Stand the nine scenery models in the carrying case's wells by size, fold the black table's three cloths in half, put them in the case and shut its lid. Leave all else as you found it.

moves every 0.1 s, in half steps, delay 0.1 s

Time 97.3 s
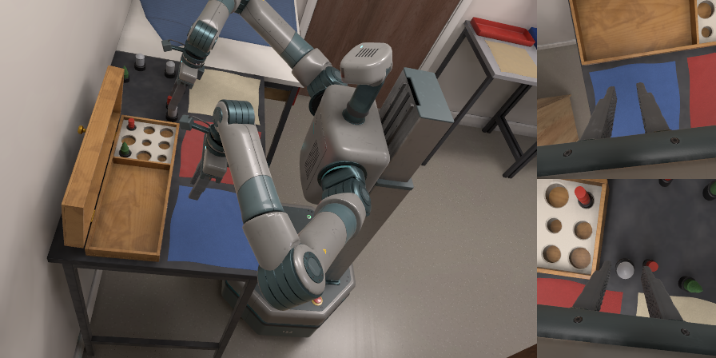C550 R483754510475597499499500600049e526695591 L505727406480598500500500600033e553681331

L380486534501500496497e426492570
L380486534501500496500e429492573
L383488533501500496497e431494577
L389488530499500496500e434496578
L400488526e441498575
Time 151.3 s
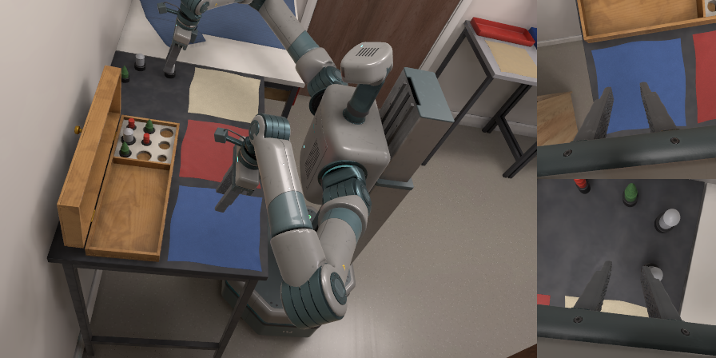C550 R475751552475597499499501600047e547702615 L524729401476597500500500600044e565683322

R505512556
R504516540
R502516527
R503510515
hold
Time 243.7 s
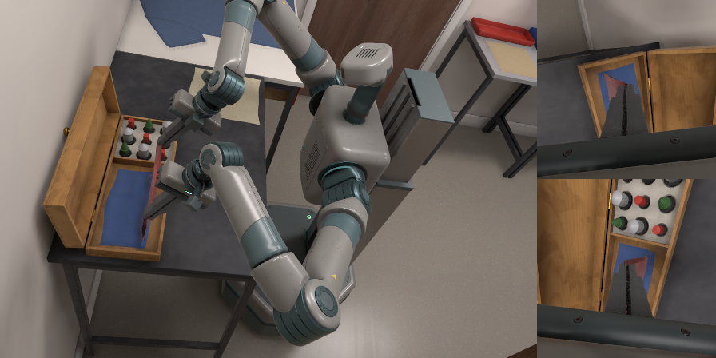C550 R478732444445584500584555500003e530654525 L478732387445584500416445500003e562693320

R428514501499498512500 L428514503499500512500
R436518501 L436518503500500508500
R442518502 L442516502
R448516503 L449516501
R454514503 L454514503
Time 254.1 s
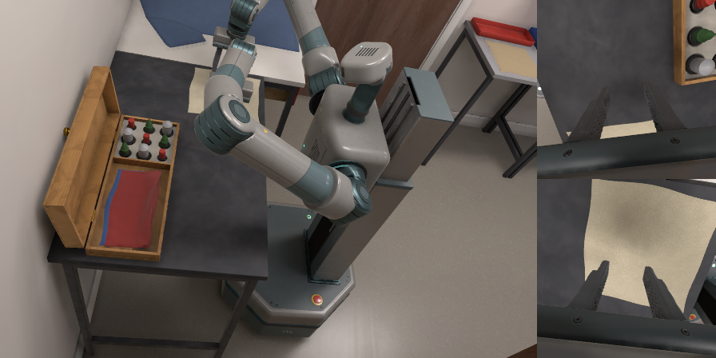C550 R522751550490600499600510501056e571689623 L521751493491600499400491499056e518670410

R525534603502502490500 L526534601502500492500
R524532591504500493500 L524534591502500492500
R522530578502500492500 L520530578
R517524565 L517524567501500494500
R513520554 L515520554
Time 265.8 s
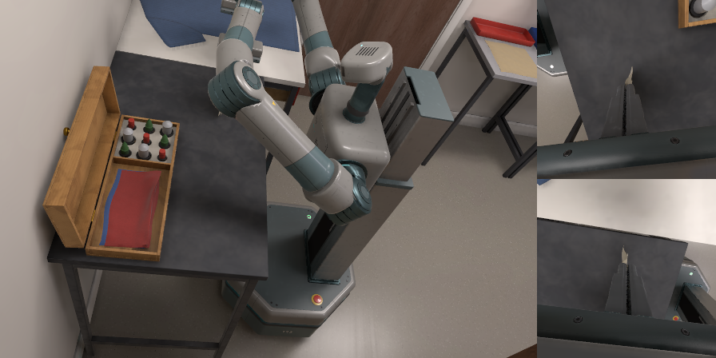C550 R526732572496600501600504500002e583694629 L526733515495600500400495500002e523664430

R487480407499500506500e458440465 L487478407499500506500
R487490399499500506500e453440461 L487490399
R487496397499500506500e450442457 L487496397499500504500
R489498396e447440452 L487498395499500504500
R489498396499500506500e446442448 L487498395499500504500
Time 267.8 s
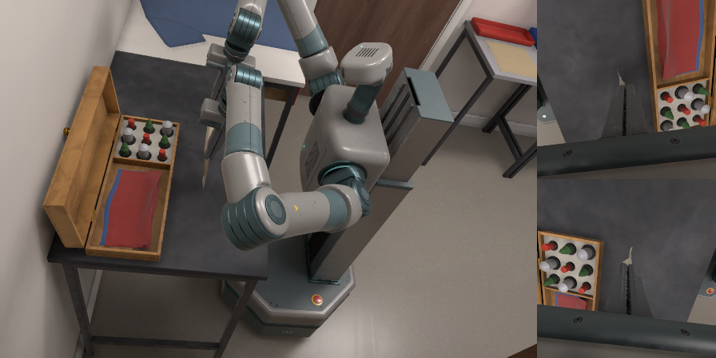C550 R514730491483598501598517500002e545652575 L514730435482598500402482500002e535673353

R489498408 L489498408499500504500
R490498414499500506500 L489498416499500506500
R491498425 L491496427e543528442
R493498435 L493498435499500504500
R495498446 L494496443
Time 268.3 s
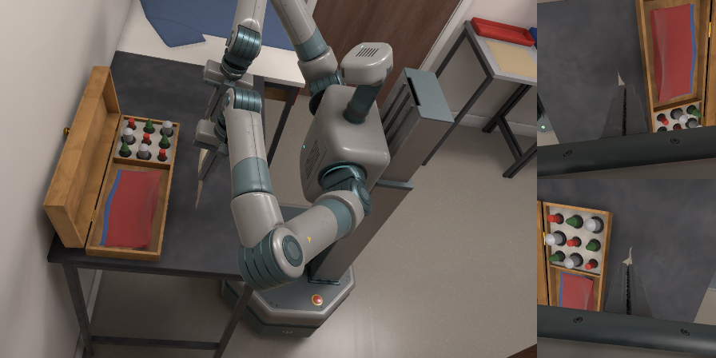C550 R512730473480598501598520500002e540648557 L511730417480598500402480501002e544680338

R495498454499500504500 L496496452
R496500462e494494460 L496498462
R496500471e496496469 L498498473500500502500
R499498484e498498481 L499498484
Re498500491
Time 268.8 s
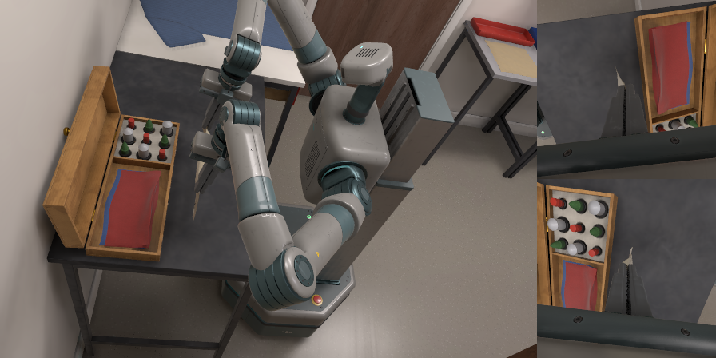C550 R511730464478598501598522500002e538647547 L510729408479598500402479500002e550684331

hold
hold
L502498502
hold
hold
hold
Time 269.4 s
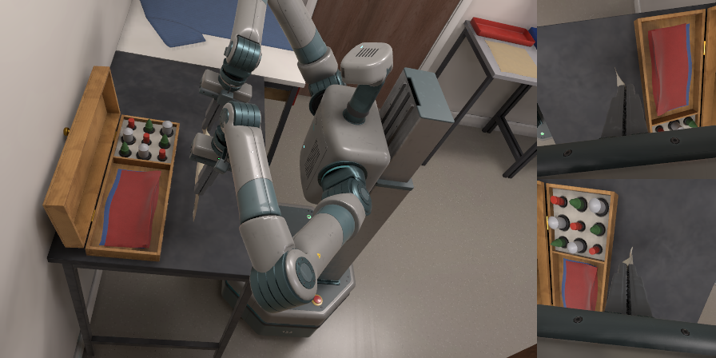C550 R511730464478598501598522500002e538647546 L510729407478598500402478500002e551685330

R503500505 L501498506
hold
hold
hold
R502498502 L504498503
hold
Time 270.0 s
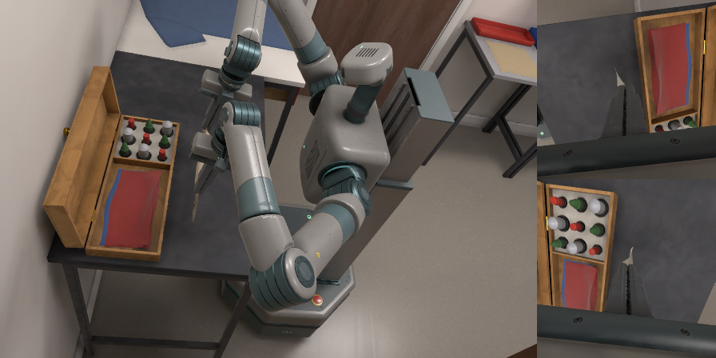C550 R511730464478598501598522500002e538647546 L510730407478598500402478500002e551685330

hold
R497498493500500502500 L497498493500500502500
R489498483499500506500 L492498482499500506500
R481498465500500510500 L481498465500498510500
R471496451499500514500 L474496450501498515500
R462496439498500518500 L466496438500498518500
R457496434498500520500 L461496431499500522500
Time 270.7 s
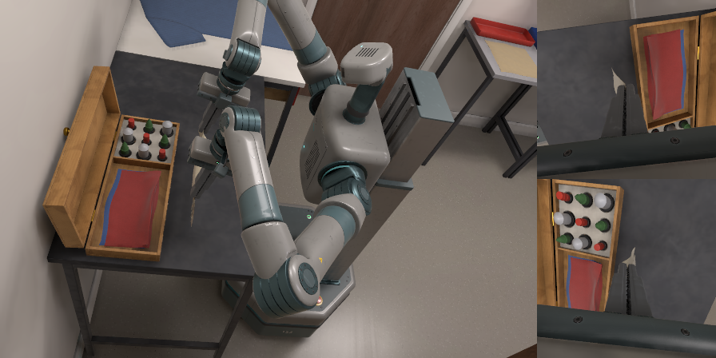C550 R508730460474597501597526500002e538646541 L507729403474597500403474500002e554687327

R448496436499500524500 L452498437499500524500e543534462
R440496444499500524500e503496437 L442498445499500524500
R435496460499498524500 L435498460499500524500
R450498477498498518500 L450496477
hold
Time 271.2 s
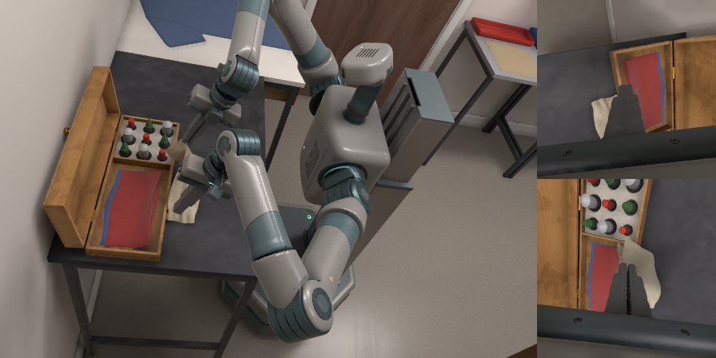C550 R496729447459591500591541500002e538646527 L496729390458591500409458500000e562695319

R490498500499500506500
hold
hold
hold
hold
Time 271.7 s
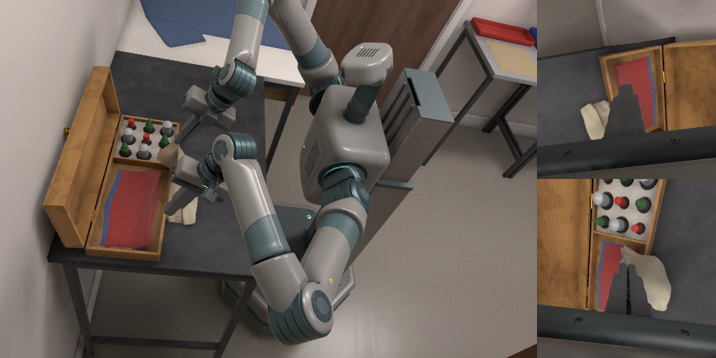C550 R493729446456590500590544500002e538646527 L493729389456590500410456500000e562695319

hold
hold
hold
hold
hold
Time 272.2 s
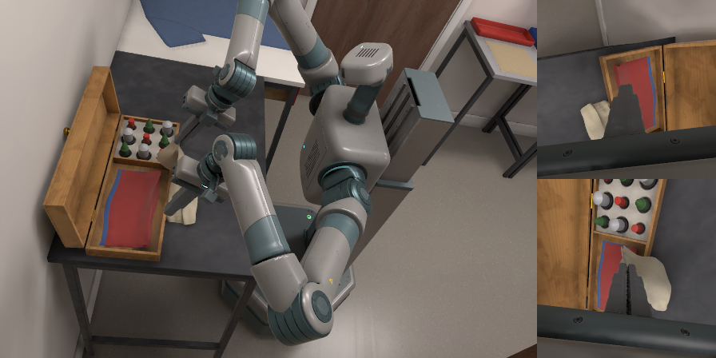C550 R493729446456590500590544500002e538646527 L493729389456590500410456500000e562695319

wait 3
R507498504500500498500 L508498502500500498500
R518500504499500494500 L514498503499500496509
R531500507501500488500 L528500502500500490500
R545502509499500484500 L538500504499500485504
R555502512500500480500 L546500504500500482500
R559504512501500478500 L550500504500500482506
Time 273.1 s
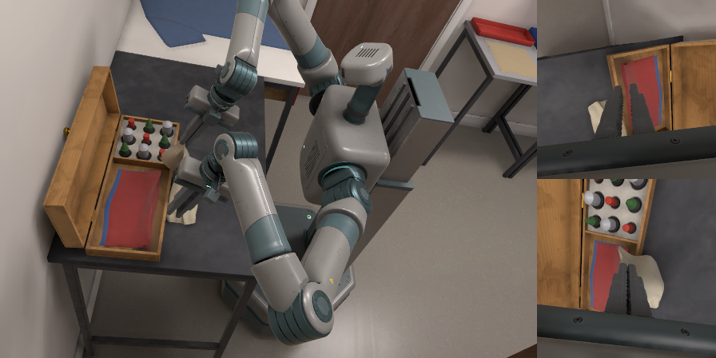C550 R498730447462592500592538500002e537646528 L497730389461592500408461500013e562695319

R556506516501500478500 L552502507500500480500
R553510521501500478500 L551502509500500482504
R549514529500500480500 L548502514500500482500
R548520535500500480500 L546502522500500482505
R544524542500500482500e490512537 L545504528500500482500
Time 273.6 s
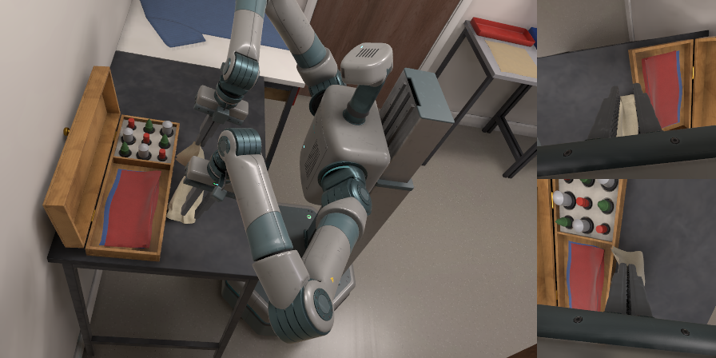C550 R508732450476597500597524500002e535648532 L507730391473596500404473500028e561694320

R542528546499500484500e489512541 L544506534499500484504e484482517
R541530549499500484500 L543506540499500484500e480480518
R541530549501500484500 L542506542499500484504e479478520
R539530549501500484500 L542506546501500484500
R536530551501500486500 L540506545501500486505
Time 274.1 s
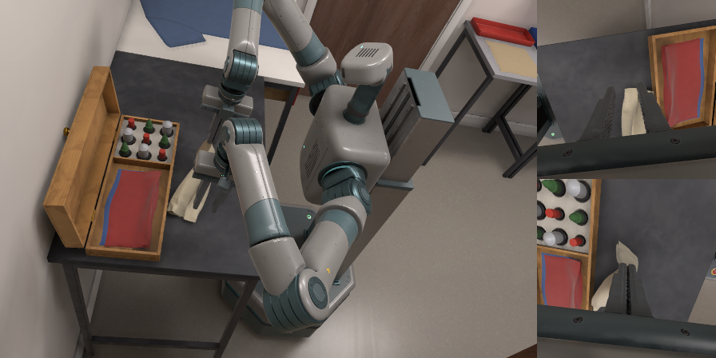C550 R517738459487599500599513500002e533650541 L515732398485599500401485500036e558690323

R532532550501500488500 L538504545501500486500
R528532553500500490500 L535504546501500488500
R522534552500500492500 L530504549500500490500
R517536555499500494500 L524506552500500492505
R515536554 L519504553499500494500
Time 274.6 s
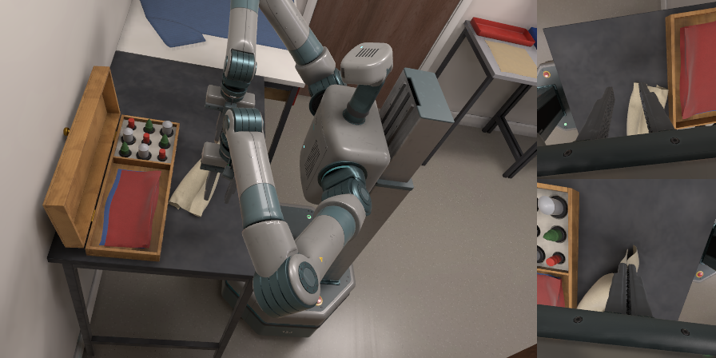C550 R522745470495600500600505501002e531655552 L523733408494600500400494500045e551685329

R513538556501500496500e498518547 L515504554499500494503
R513536554 L513504556
R511536553501500496500 L513504556501500496503e467478540
R511536553 L510504557501500496500e469476540
R511536553 L510504557501500496503
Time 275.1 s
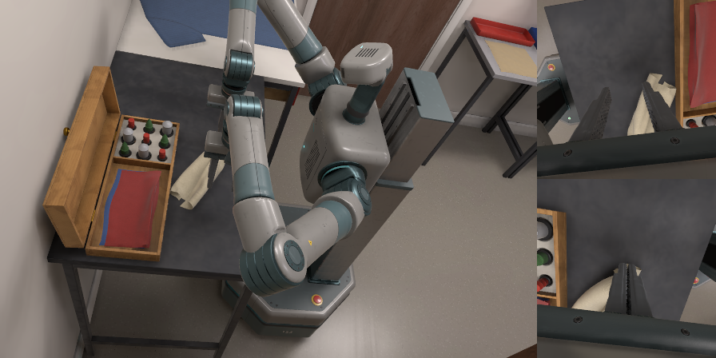C550 R524753481498600500600502501002e531659561 L525735419497600500400497500051e545681338

R511536553500500498500 L510504557
R511536555 L510502557500500498500
R511534555500500498500 L508502557500500498500
R510530557 L508504557
R508524559500500498500 L506504557
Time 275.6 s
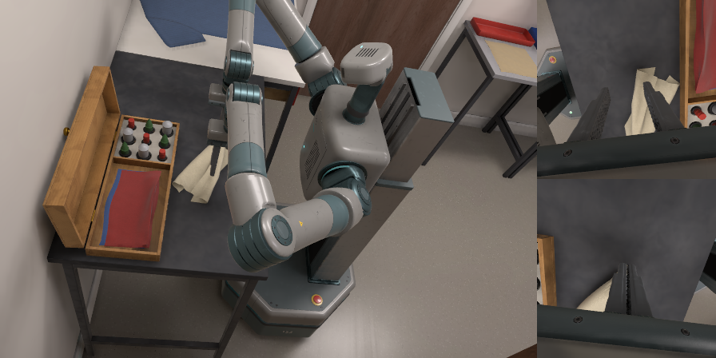C550 R526761492499600500600501500002e532664572 L526736430499600500400499500054e538676347

R508518561e518522561 L507504555500500498503
R505514562e522522562 L506504557
R505512564e525522565 L505504556
R504510566e527524565 L505504556
R504510566e529524565 L505504556
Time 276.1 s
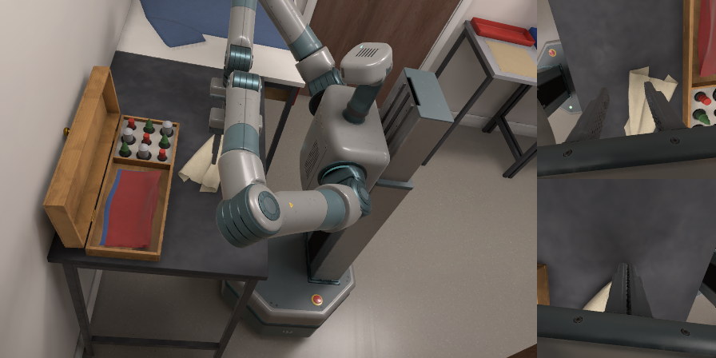C550 R527764503500600500600500501002e535668582 L527737440500600499400500500057e533674355

R505510564e530526563 L505504554
R503510562500500500500e532528560 L505504552
R505508556e531526556 L504504548
R503508552e530524549 L503502544
R503506544 L502502537
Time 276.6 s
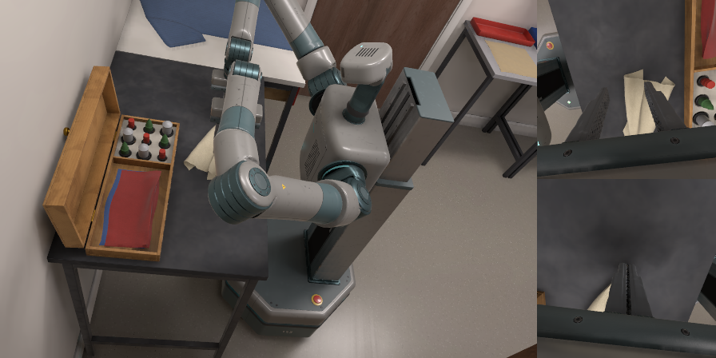C550 R527766517500600499600500500002e543674597 L528738452500600499400500500057e528671368

R504506538 L504502531
R504504529 L505502526
R504502521 L504500519
R503500513
hold
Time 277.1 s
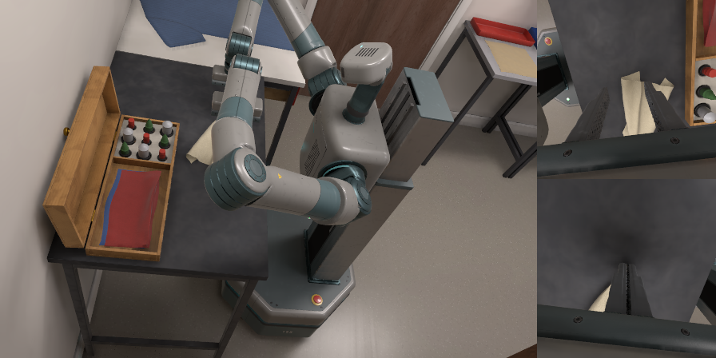C550 R528767523500600500600500501002e547677603 L528738457500600499400500500057e526670373

hold
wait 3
R501498496 L503498496
L503500495
hold
R501498496
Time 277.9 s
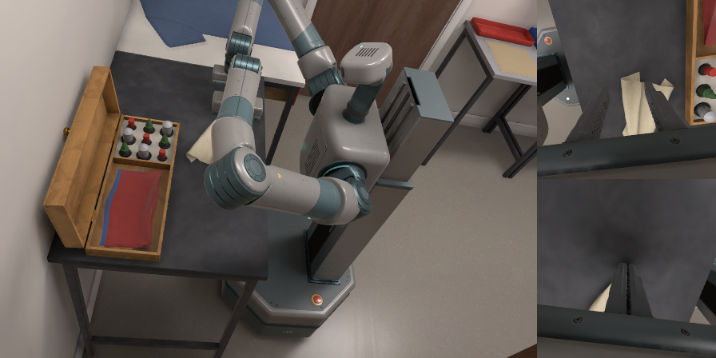C550 R528767523500600500600500500002e547677603 L528738457500600500400500500057e526670373

hold
hold
hold
L498510500500500500490e498502500
L496524501502500500473
L491546504
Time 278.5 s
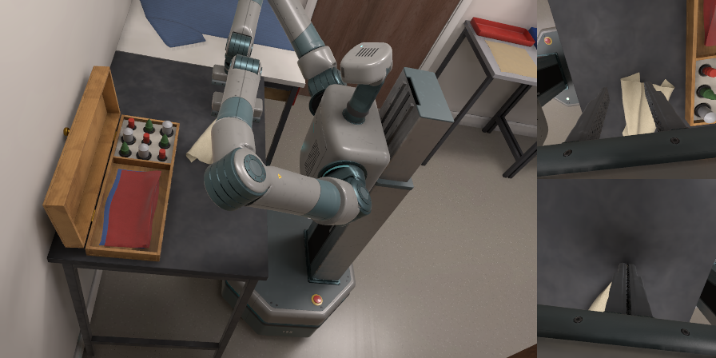C550 R528767523500600500600500500002e547677603 L528739457500600500400500500057e526670372

L487562505502500502460
L482574506500500502460
L482576506500500502460
L484574507500500500475
L489570504
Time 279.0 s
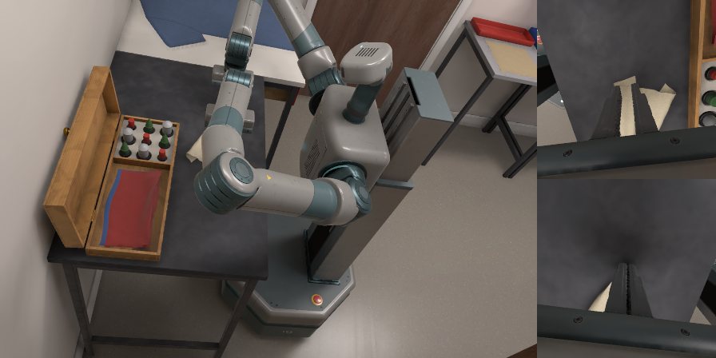C550 R528767523500600500600500500002e547677603 L525752458500600500400500500003e521676374

L493564503e478534506
L496558501
L498550502
L498544502
L500536500
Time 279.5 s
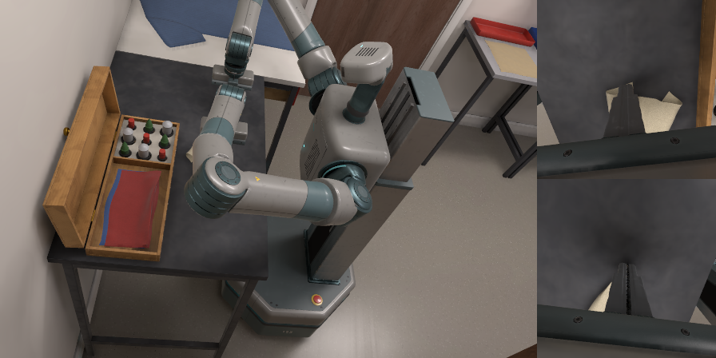C550 R528767523500600500600500500002e547677603 L523766459500600500400500500000e516684376

L500530498
L502520498
L502514498
L505508497
L506504493
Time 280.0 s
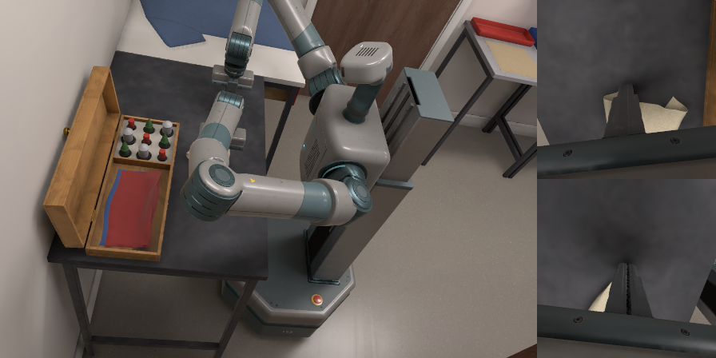C550 R528767523500600500600500500002e547677603 L523770459500600500400500500000e515687376

L510502490
L515502487
L519502488
L523502488500500500500
L525502489
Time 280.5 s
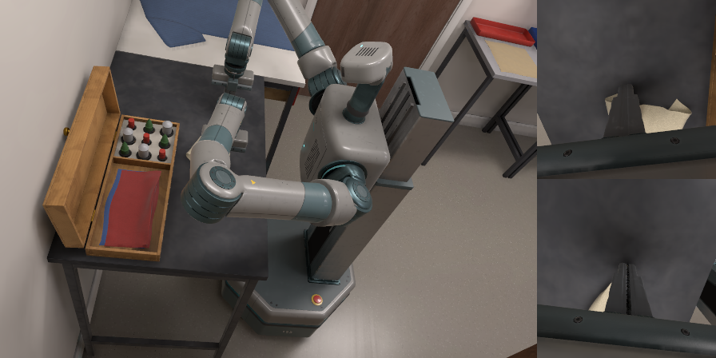C550 R528767523500600500600500500002e547677603 L525770458500600501400500500000e515687375

L527502489
L526502491
L528502492
L528502494
L528502494e502494498
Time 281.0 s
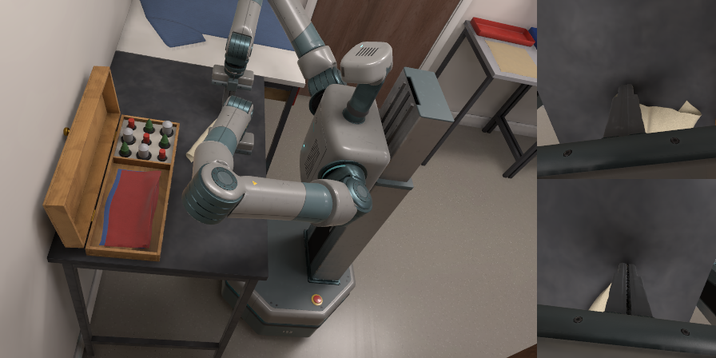C550 R528767523500600500600500500002e547677603 L529770456499600501400499500000e516686374

L524502493
L522502494
L519502496
L515500495
L511496496
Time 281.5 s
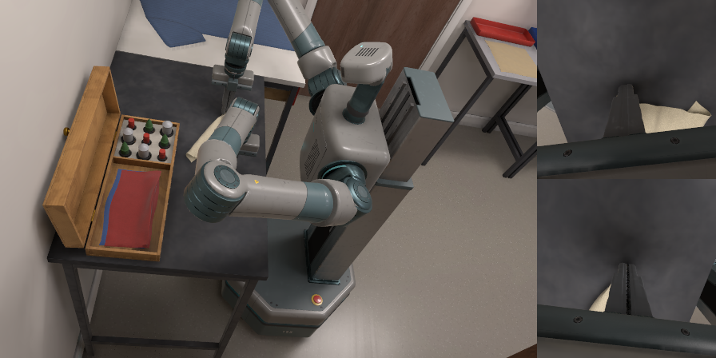C550 R528767523500600500600500500002e547677603 L533770456499600501400499499000e517685374

L507488497500500500510
L502474500
L495460503500500500525
L483450513
L468448524500500500540
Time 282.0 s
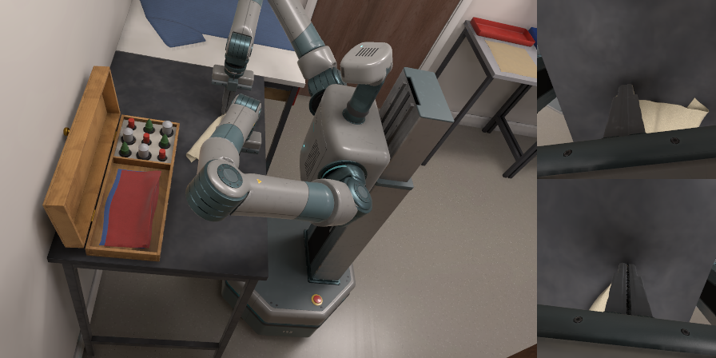C550 R528767523500600500600500500002e547677603 L532765456499600501400499499002e518682374

L456454536
L448464542500500500519
L448480542e488498536
L452492535e488504530
L464500527e489506524
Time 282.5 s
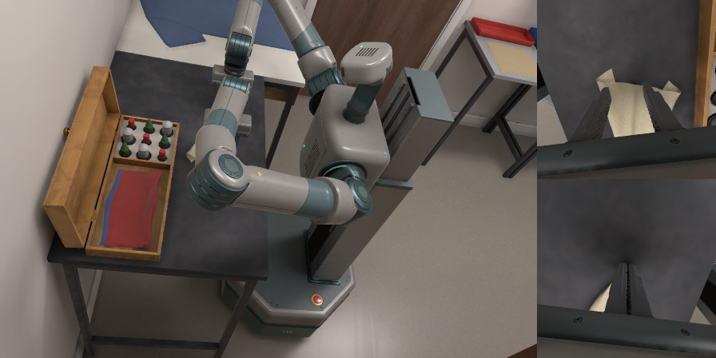C550 R528767523500600500600500500002e547677602 L523759464500600500400500500052e517680380

L474502517e492506517
Le496504511
L495500503
hold
hold
L502502500500504500500
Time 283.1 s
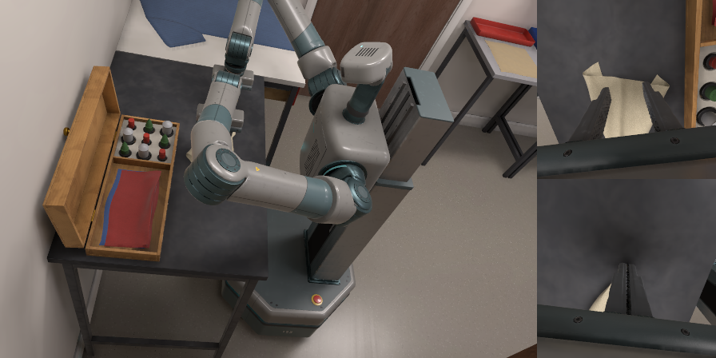C550 R528767523500600500600500500002e547677603 L519759466500600500400500500052e516681382

L502504500500508500500
L504508501500512500500
L504508499500514500500
L504510499500516500500
L504510499500516500500
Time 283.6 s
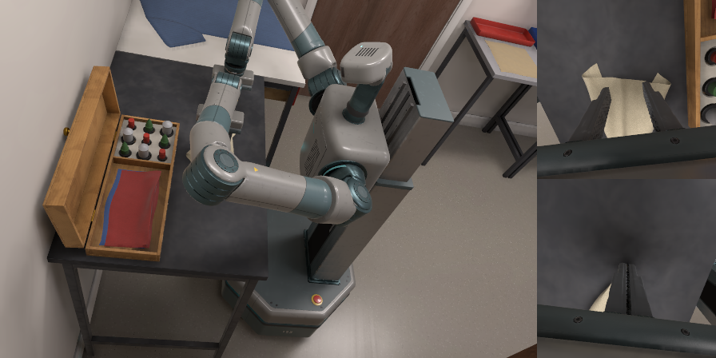C550 R528767523500600500600500500002e547677603 L519761467500600500400500507052e515682383

L504512501500516500500
L504512501500516500503
L504512501500516500500
L504512501500516500500
L504516499500512500500
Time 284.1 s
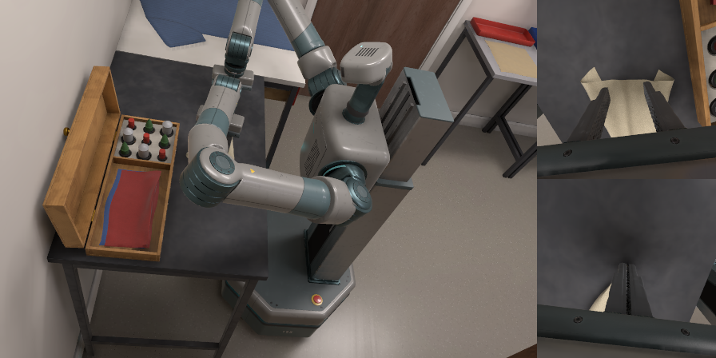C550 R528767523500600500600500500002e547677603 L520764467500600500402500519055e514685383

L502520498500508500500
L502524498
L502526498
L502524498500502500500
L502520498
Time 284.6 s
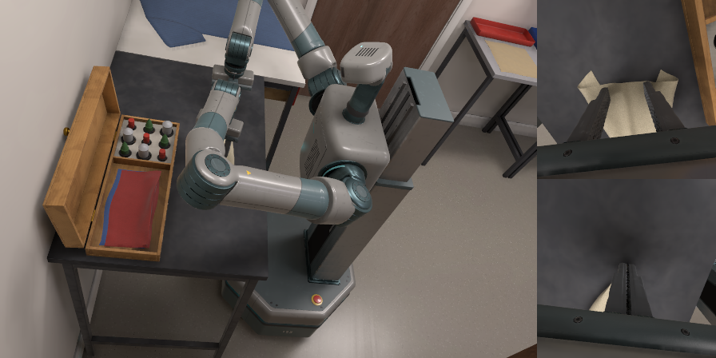C550 R528767523500600500600500500002e547677603 L520768467500600500402500522055e512687384

L502516498
L502512498
L500506500500500502497
L500504498500500502509
hold
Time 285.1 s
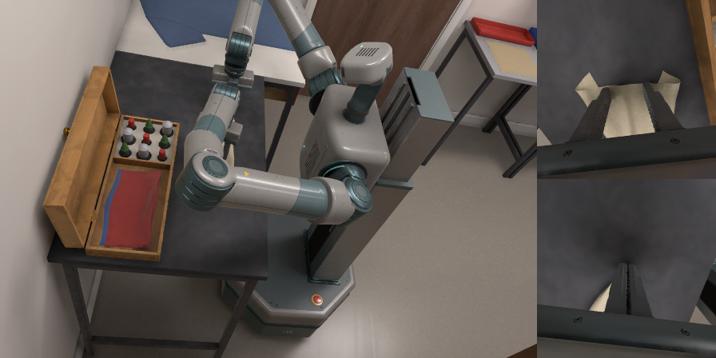C550 R528767523500600500600500500002e547677603 L520770467500600500403500523053e512689384

hold
hold
hold
L502504498500500500493
hold
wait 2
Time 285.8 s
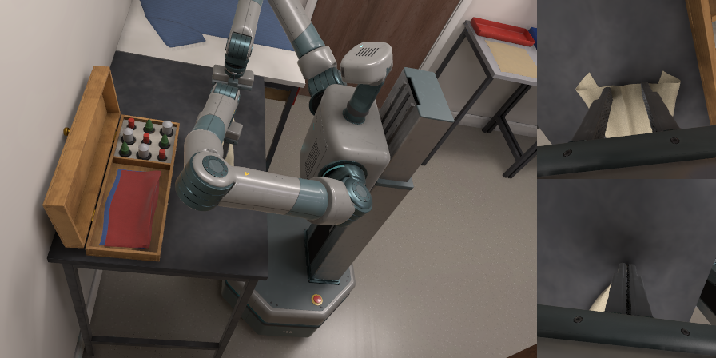C550 R528767523500600500600500500002e547677603 L520770467500600500403500523048e512689384

L500504498500500502493
hold
hold
hold
L500504498500500500492
hold
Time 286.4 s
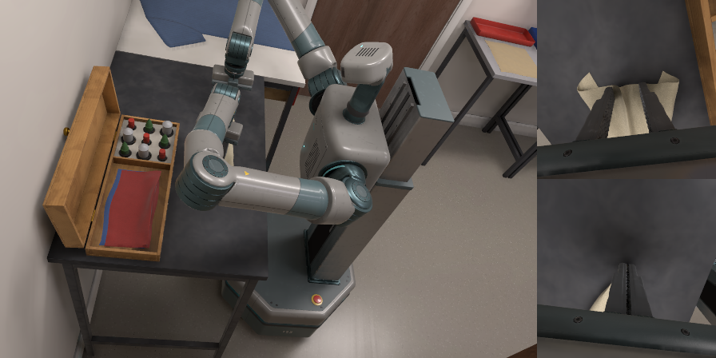C550 R528767523500600500600500500002e547677603 L520770467500600500403500523034e512689384

hold
hold
L502504498500500500493
hold
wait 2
L502504498500500500492
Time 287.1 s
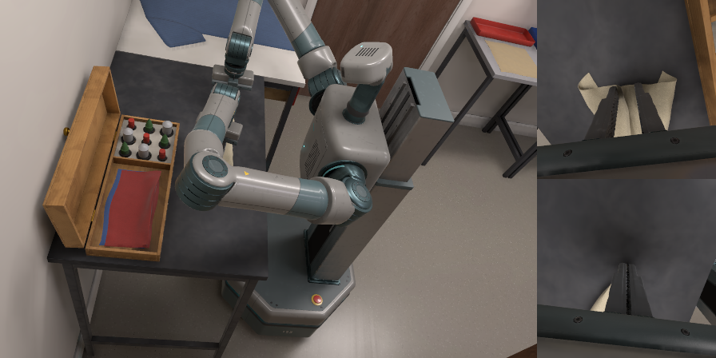C550 R528767523500600500600500500002e547677603 L520770467500600500403500523027e512689384

hold
hold
hold
L502504498500500500493
hold
hold
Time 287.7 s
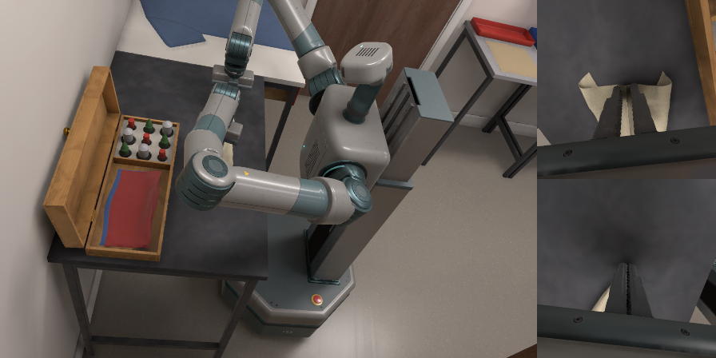C550 R528767523500600500600500500002e547677603 L520770467500600500403500523015e512689384

hold
L502504498500500500493
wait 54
L502502498
L502500498
hold
hold
hold
hold
L500498498500500500495
hold
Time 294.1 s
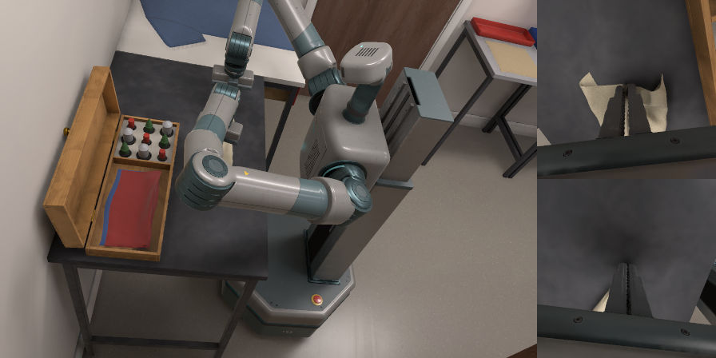C550 R528767523500600500600500500002e547677603 L520770467500600500403500522007e512689384

hold
hold
L502500498
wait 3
R502492498 L502492498
R500484498 L502482498
R498468498 L504466499
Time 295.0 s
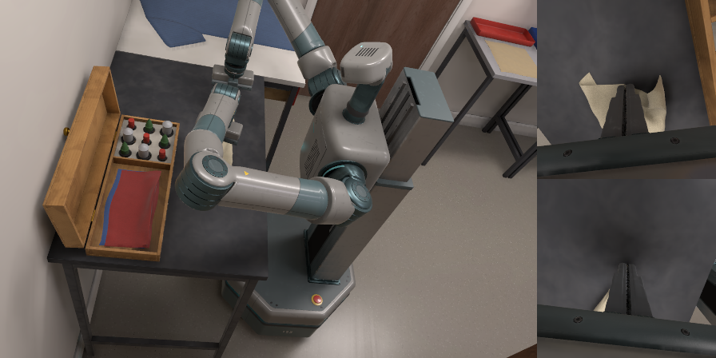C550 R528767523500600500600500500002e547676603 L520770467500600500403500522002e512689384

R496454497 L506450499e513470495
R497442495 L509438498e518462494
R497438495500502498500 L509432498502498500500
R495436495 L509430496500494500500
R495436495e514472491 L507430495500490500500
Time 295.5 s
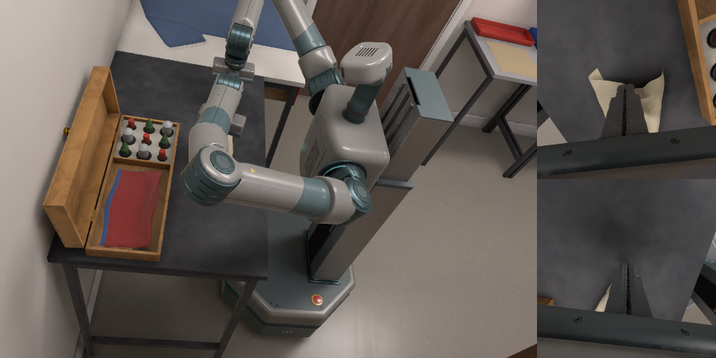C550 R527757523500600500600500500002e550673602 L521760467500600500402500522002e515682383

R495434495 L507432495500488500500
R495434495 L509430496500486500500
R495434495 L509430494500486500500
R495436495502500500500 L509430494500484500500
R497436495 L509430494500484500500
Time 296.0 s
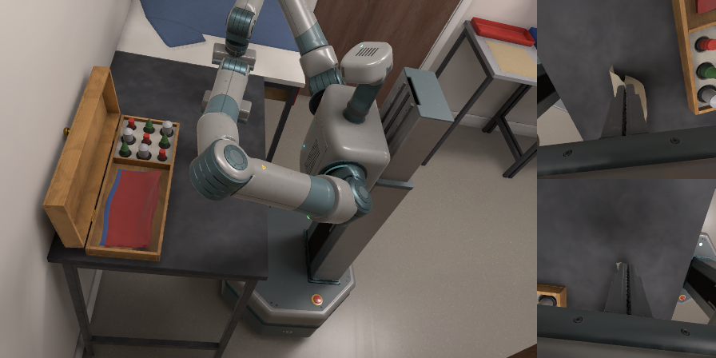C550 R525746522500600500600500499002e553668602 L522747466500600500401500514002e519675382

R497436495e515476489 L509432496500484500500e528460496
R497440495e515476489 L507436495500486500500
R497448495 L507444497500488500500
R499458496 L505454497500490500500
R499470496 L505468497500492500500
